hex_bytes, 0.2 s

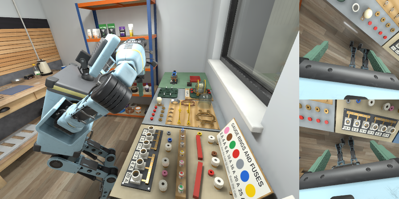R -69 288 666, 0 100 0, 17 0 -98, 110. L -73 305 1092, 0 100 0, 17 0 -98, 110. Base. Camera 1461, -3 47 88, 100 6 0

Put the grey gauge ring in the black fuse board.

800800800800800800000800800800800800800000888851938
